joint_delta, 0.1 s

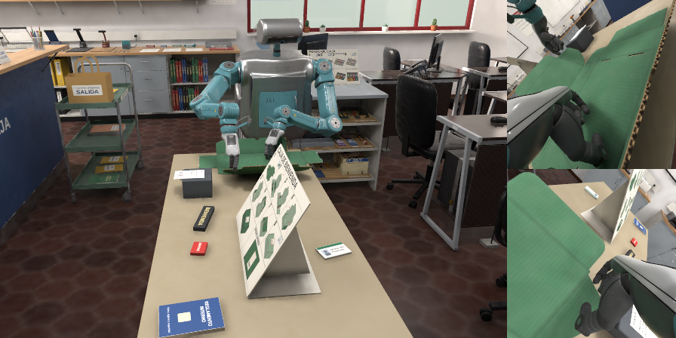R joints 75 34 -51 67 50 -82 27, 651 -297 78, -25 2 -97, 97 -8 -25, 26, tips 16 17 107, 16 74 107, 6 44 74. L joints 45 6 -71 112 10 -89 45, 388 -88 -1, -1 0 -100, -84 55 0, 27, tips 16 -17 106, 16 -76 107, 6 -43 74. Torso joints 230. Base. Camera 2173 -489 715, -91 16 -39, 18 98 0

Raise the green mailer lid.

R494484495465500522479497t501499499i501494499m500500500 L500497499482508501496508t500500500i498484505m500500500
